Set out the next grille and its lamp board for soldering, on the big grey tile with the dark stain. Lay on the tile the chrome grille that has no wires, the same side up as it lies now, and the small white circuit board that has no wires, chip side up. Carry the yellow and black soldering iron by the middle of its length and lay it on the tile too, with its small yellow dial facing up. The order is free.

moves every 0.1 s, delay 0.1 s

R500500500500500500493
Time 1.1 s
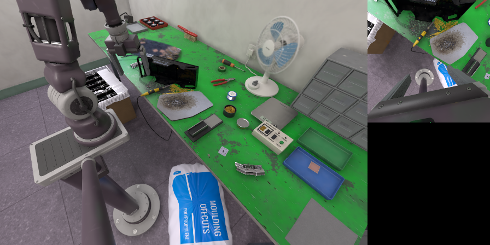C550 R445593397507600506599493491110e441483347

R499505505501501500500
R498512513501502499483
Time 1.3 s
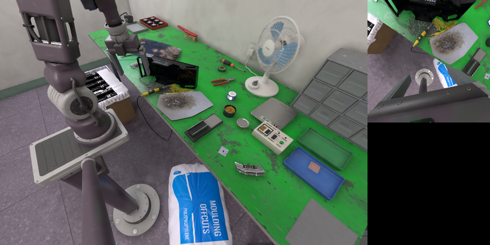C550 R445593397507600506599493491110e441483347

R498518520503506498500
R498521525506512497478
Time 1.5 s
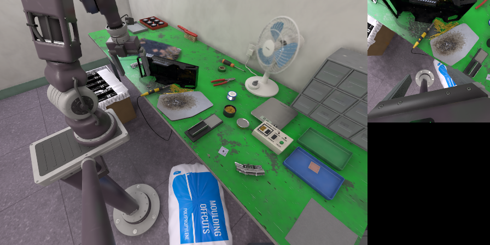C550 R444596400508599507599493489096e442484350

R498522525509515496500
R498520523509516495491
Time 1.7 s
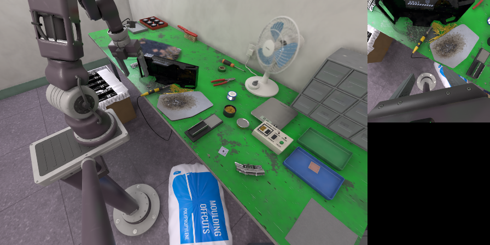C550 R444601405511599510597491479085e442486356

R498518522508516495500
R499518521507516494492
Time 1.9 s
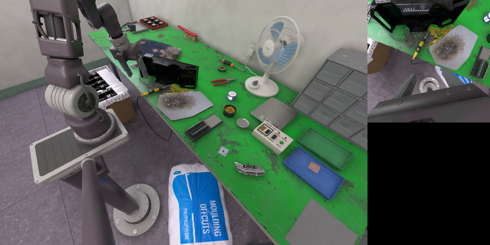C550 R444605410516598514594489468077e438488361

R499519522507517494500
R499519523508517494491
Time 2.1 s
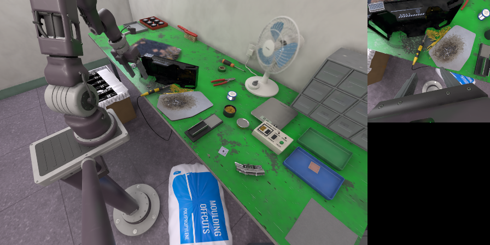C550 R443609414522596516589487457069e434491367

R500519523508517493500
R500518523509517493492e490521527
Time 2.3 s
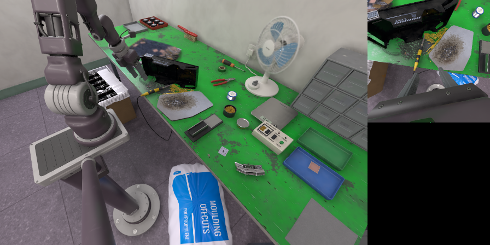C550 R443613418528594518583485446060e429494373

R500518523511516494500e499522526
R500518523514515495492e502523525
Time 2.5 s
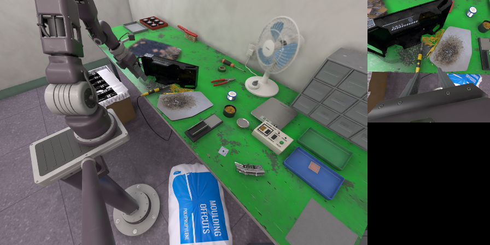C550 R443617423535592520575485436052e426499378

R501519523515514496500e501525524
R501520522515513497497
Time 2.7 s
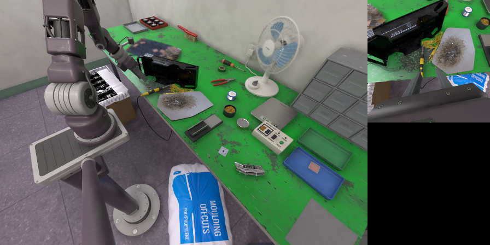C550 R443621427541588524568489427044e426504383

R503523523513511497500
R504527524510508498500
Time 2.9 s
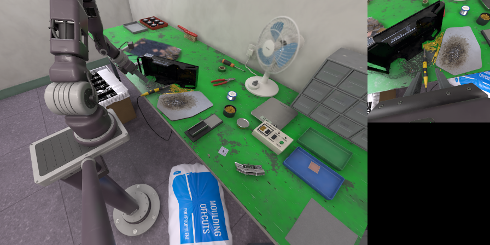C550 R444625432545584529561495421041e426509388

R506526522506505499500
R507521515
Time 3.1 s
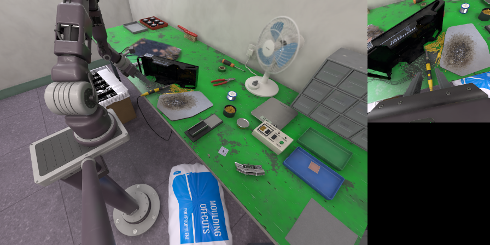C550 R445631437548582531556499417041e426516394

R505513508
R502506503
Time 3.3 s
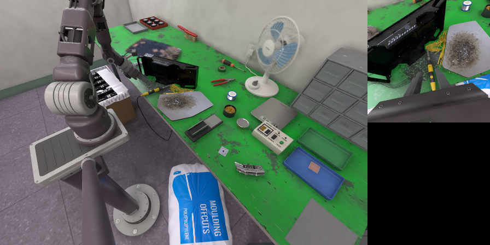C550 R446635439548581532555500417041e426521397

hold
hold
